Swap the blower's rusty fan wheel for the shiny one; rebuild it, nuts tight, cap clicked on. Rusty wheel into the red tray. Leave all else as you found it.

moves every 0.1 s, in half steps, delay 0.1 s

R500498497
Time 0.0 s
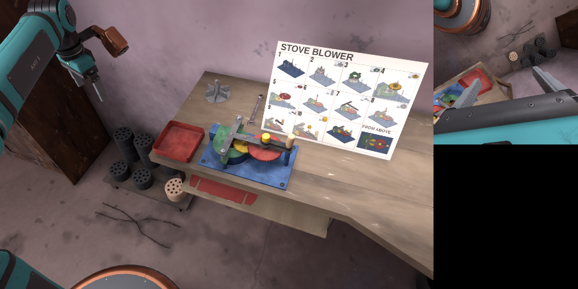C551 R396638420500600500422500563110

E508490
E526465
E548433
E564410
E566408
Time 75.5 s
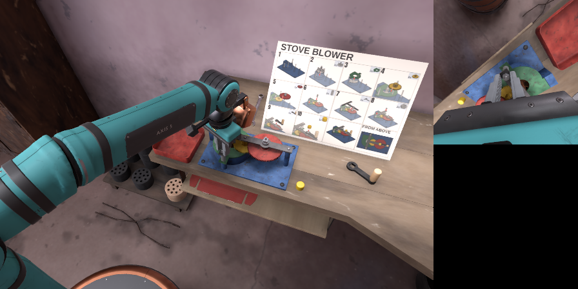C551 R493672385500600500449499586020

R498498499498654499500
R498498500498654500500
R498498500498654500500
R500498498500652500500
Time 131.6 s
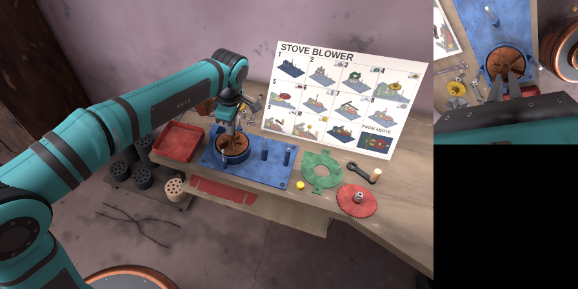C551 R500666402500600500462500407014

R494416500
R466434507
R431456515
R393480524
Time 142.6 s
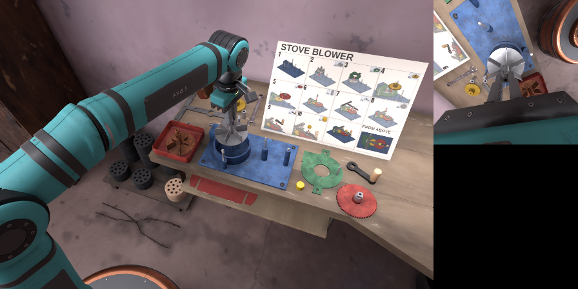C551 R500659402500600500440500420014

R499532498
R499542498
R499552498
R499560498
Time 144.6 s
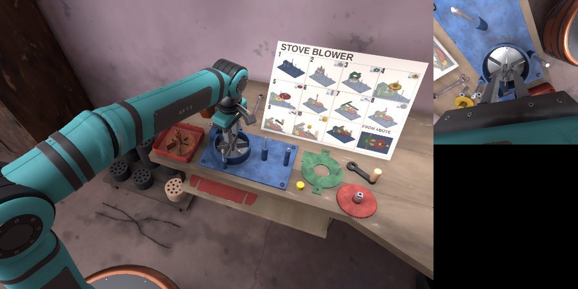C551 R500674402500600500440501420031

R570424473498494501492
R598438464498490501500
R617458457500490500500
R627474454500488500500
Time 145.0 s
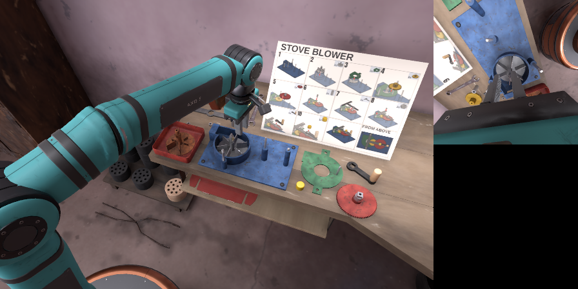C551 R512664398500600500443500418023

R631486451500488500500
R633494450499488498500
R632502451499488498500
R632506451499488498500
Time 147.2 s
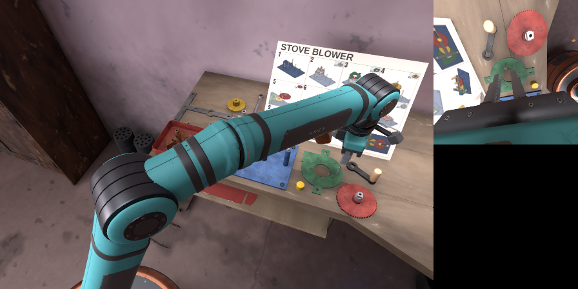C551 R580675374500600500462500408023

R498576501
R498574501
R496568500
R496552500
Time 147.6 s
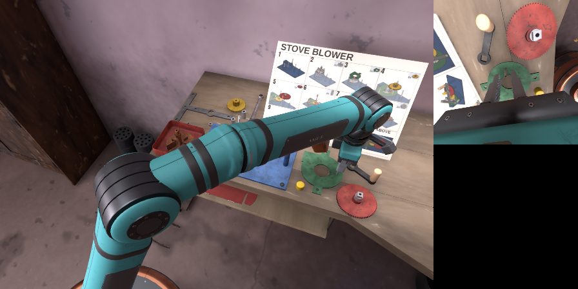C551 R580686374500600500462500408023

R496538500
R497522499
hold
hold
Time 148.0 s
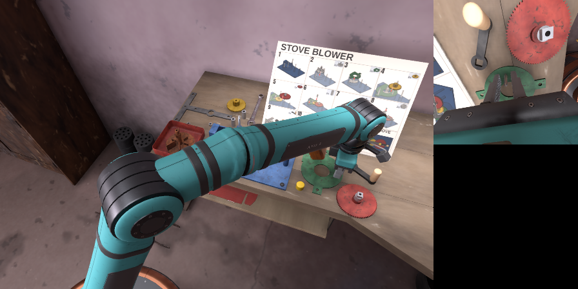C551 R579693374500600500462500408023

R498498501500500500478
hold
hold
hold
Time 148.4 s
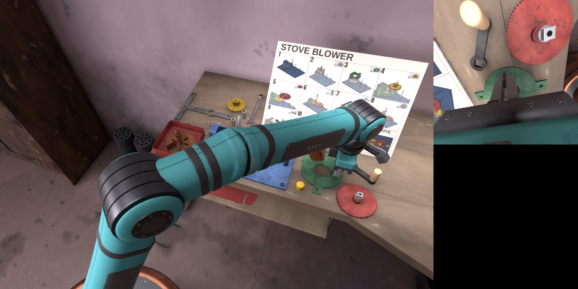C551 R579693374500600500462500408006

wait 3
R496466500
R494432500
R480392504
R465366510
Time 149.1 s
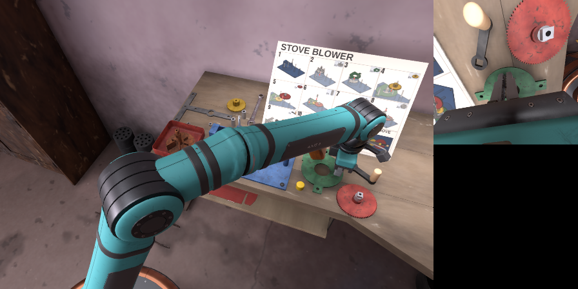C551 R579689374500600500462500408005

R443362519
R420370526
R397386534
R378408539
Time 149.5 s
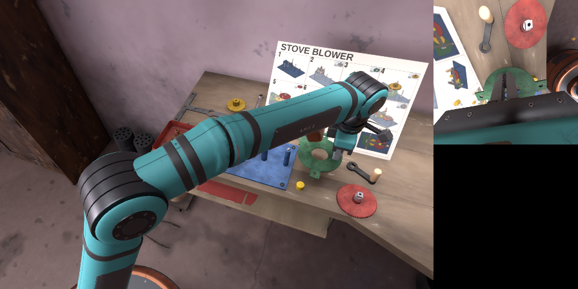C551 R571669377501600500462500408005

R367430544
R357450548
R354466549
R349482549
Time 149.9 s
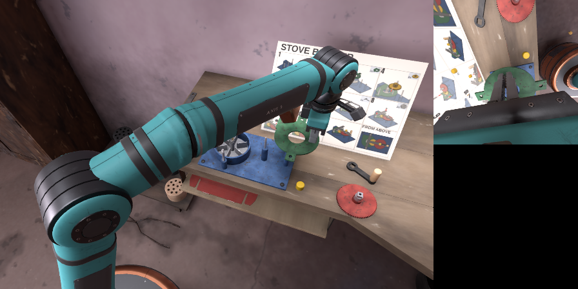C551 R551659384501600500462500408005

R349494549
R349506549
R353520548
R362530544
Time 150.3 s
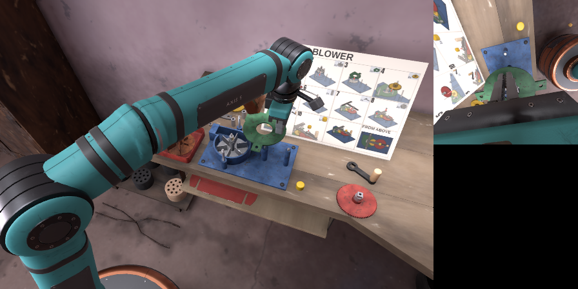C551 R529658391501600500462500408005

R387536536
R417536525
R450526516
hold
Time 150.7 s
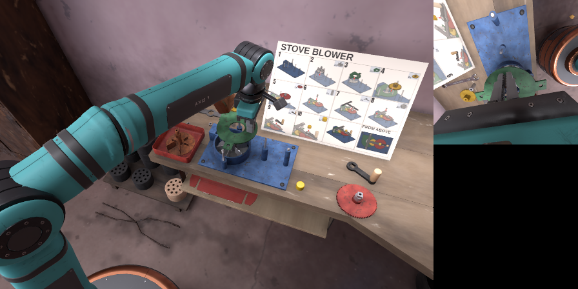C551 R512664397501600500462500408005

hold
R496498500
hold
hold
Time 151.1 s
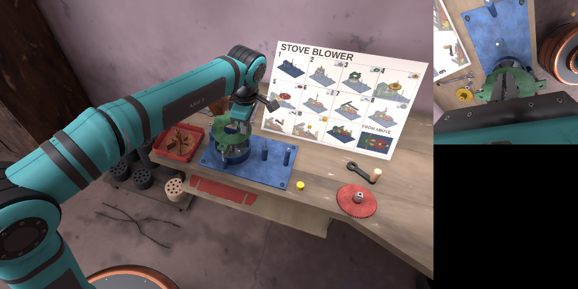C551 R510666398500600500462500408005

R497504499501498502500
R497514499
R497522499
R497524499
R497522499501500502500
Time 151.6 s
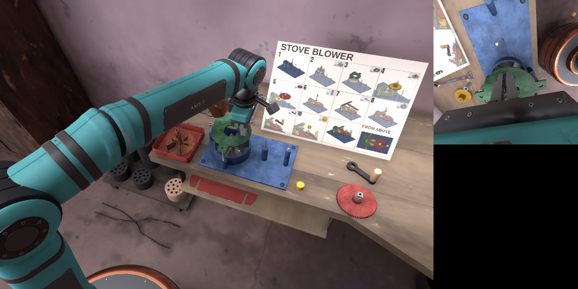C551 R510669398500600500463500407005

R499524498
R499530498
R499536498
R497542499
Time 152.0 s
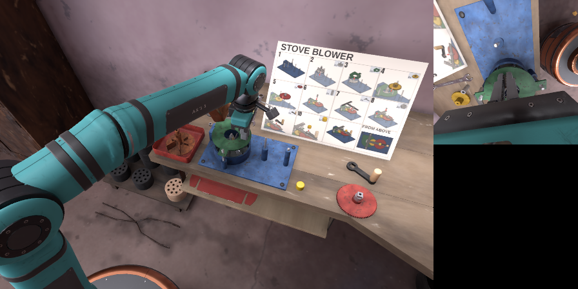C551 R510674397500600500462500407005

R497544499
R497540499
R497530499
R499518498
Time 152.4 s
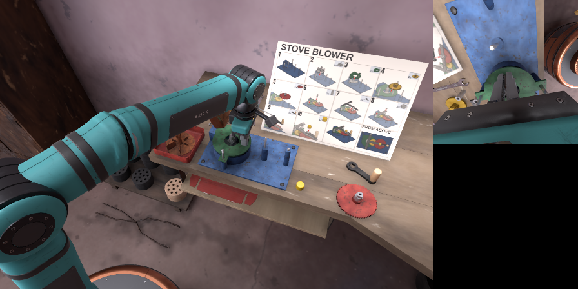C551 R510681398500600500462500407005

hold
hold
hold
R498498501
R498498501501500502500
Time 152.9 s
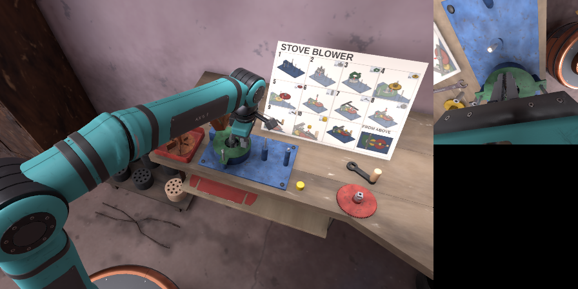C551 R510682397500600500462500407005

R499496498
hold
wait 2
R497498499499500498517
hold
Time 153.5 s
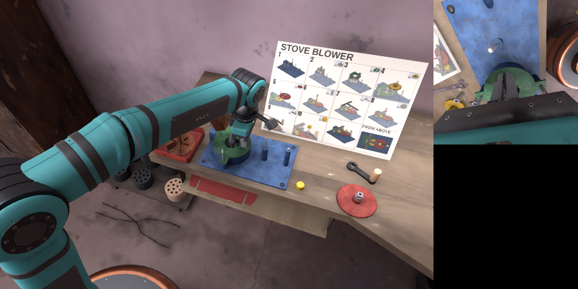C551 R510682397500600500462500407012

hold
hold
R499496498
R499482498501500502500
R498462501
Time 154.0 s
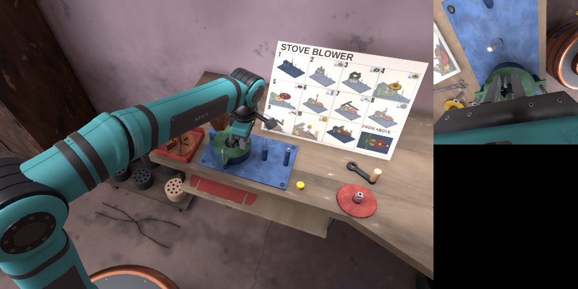C551 R510681397500600500462500407022

R498442501
R498428501
R497430520500498500500
R495440545500496500518
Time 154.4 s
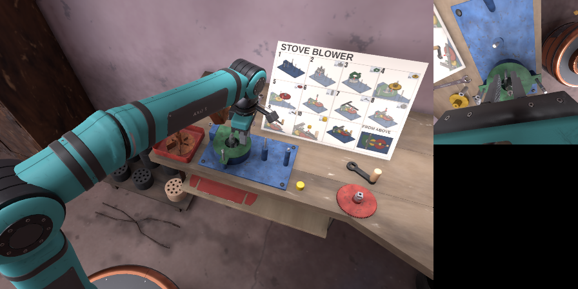C551 R510672398500600500463500407022

R492456581
R491472607500494500500
R488484625500494500500
R487494634500492500500
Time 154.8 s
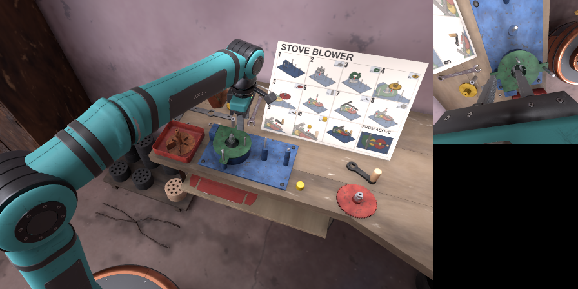C551 R509667412499600500465500406040

R486500635500492500500
R487506636502492499500
R488512636502490499500
R488518635502492499500
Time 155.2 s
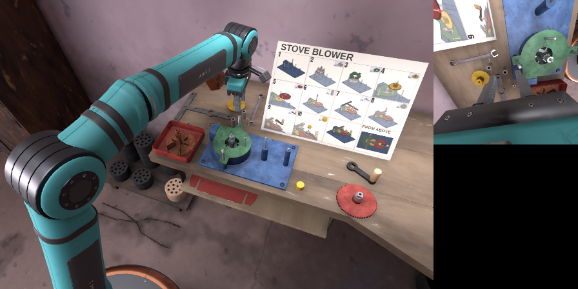C551 R507667433500600500469500405040

R487528628502492499500
R488536619500492500500
R490542593
R493542564
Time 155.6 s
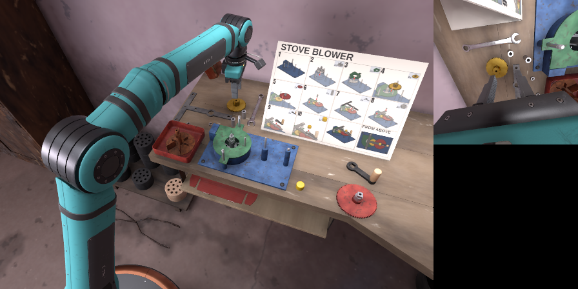C551 R506673452500600499473499404040

R496532536502498499500
hold
R499506504
hold
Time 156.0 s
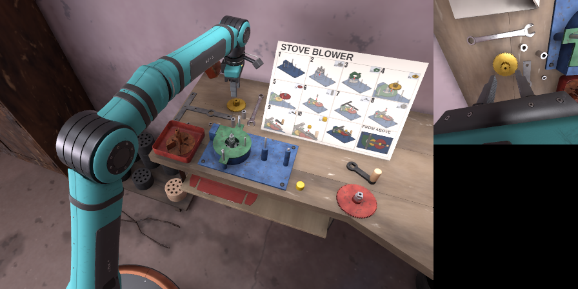C551 R505677457500600500474500403040

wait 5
R501498498
hold
hold
hold
R499520496
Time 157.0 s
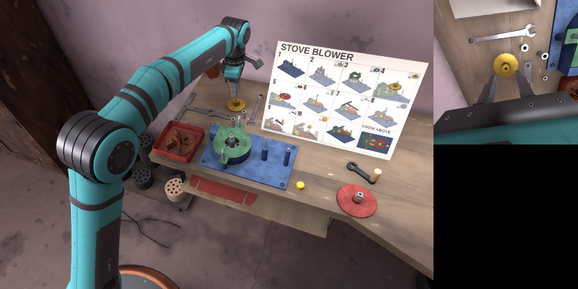C551 R505677457500600500474500403040

R501546496
R501568496
R501574498
R499562498
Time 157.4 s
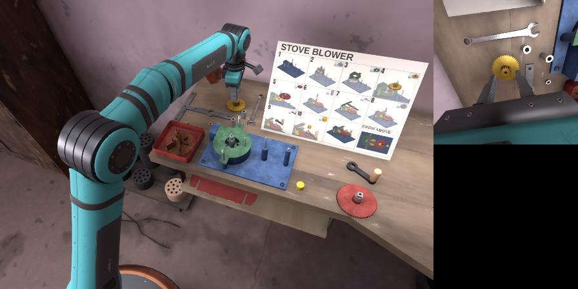C551 R505686456500600500474500403040

R499546498
R499526498
R499512498
hold
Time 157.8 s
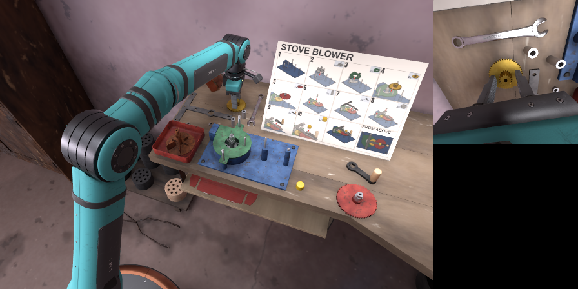C551 R506692456500600500474500403040

R499500498500500500475
hold
hold
hold
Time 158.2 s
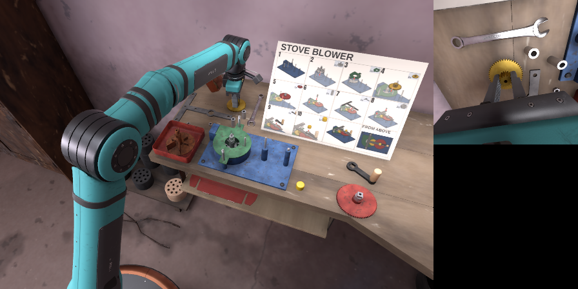C551 R505692456500600500474500403022

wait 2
R499470496500500500490
R500440492
R500404477
R503382458502502499500
R505384432500504500500
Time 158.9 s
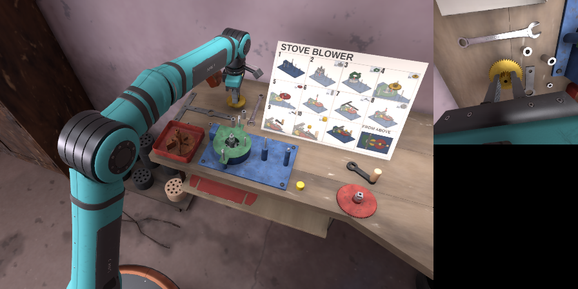C551 R506682454500600500474500403022

R507392411500506500500
R509412390500508500500
R509430377500508500500
R511448366500508500500
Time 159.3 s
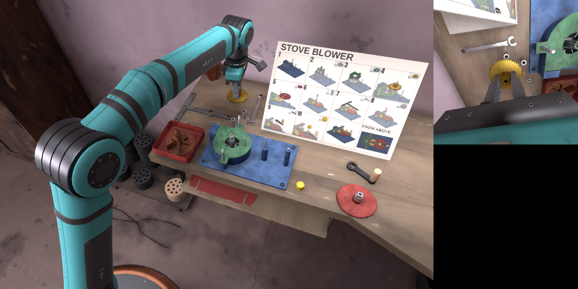C551 R507667439500600500471500404022

R510462361500508500500
R510476358500508500500
R510488356498510501500
R509498360498510501500
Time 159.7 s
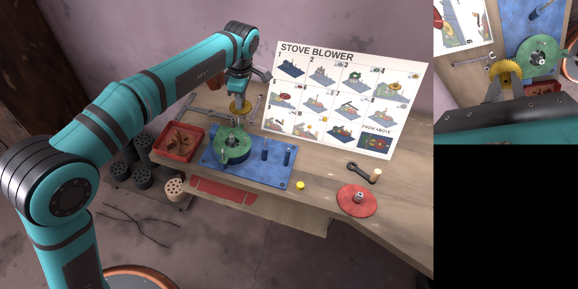C551 R509663418500600501467501406022

R508506368
R507512391499506498500
R505514419499504498500
R502512450
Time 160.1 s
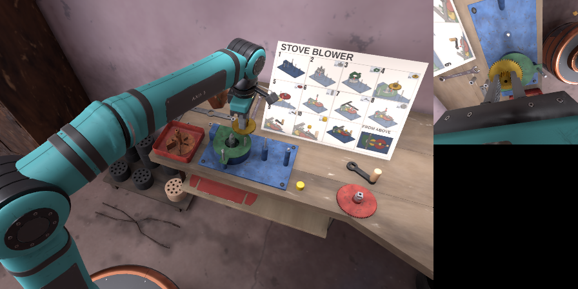C551 R510665400500600500463500407022

hold
R500500489500502500500
hold
hold
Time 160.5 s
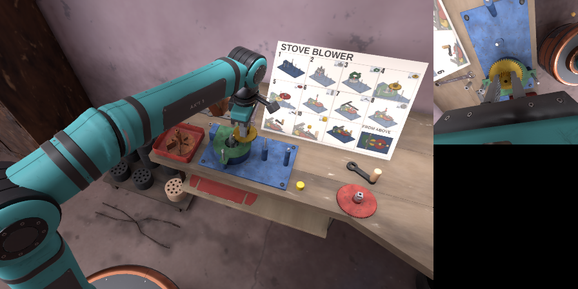C551 R510666397500600500462500408022

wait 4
R498496501
hold
hold
R497506499
R497516499
R497526499
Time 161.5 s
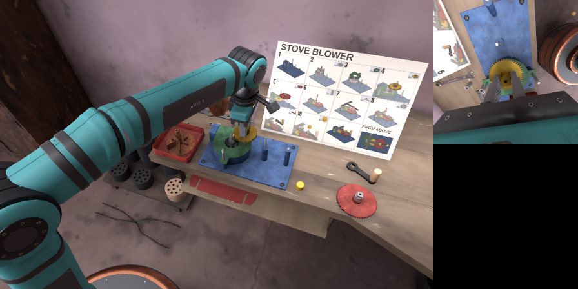C551 R510667397500600500462500408022

R497528499
R497528499
R497528499
R497534499
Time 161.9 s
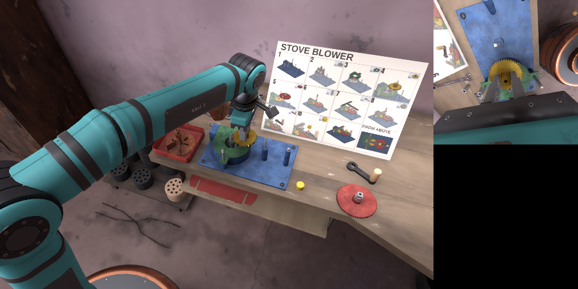C551 R510672397500600500462500408022

R497540499
R497540499
R497534499
hold
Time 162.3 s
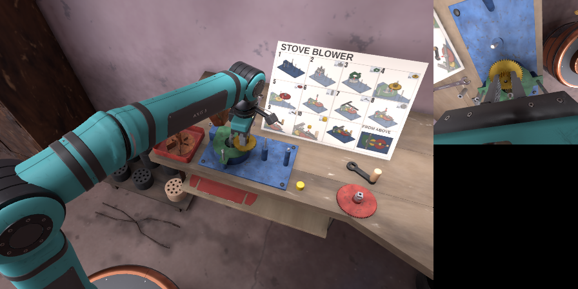C551 R510679397500600500462500408022

hold
R499500498
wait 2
R499500498500500500518
hold
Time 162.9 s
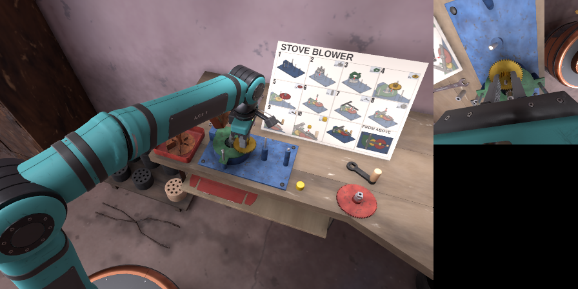C551 R510680397500600500462500408024

hold
hold
R498484501
R498456501
R510428494
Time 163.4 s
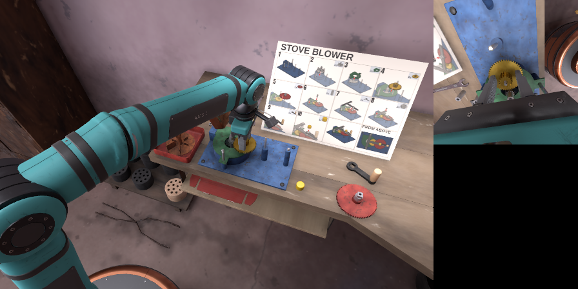C551 R510679397500600500462500408040

R530408479
R559412460500500500490
R589430444
R611454433
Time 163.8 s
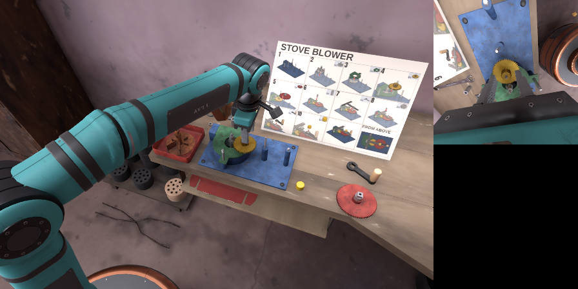C551 R515667394500600500462500408030

R623474426
R628488422
R630498421
R630508421
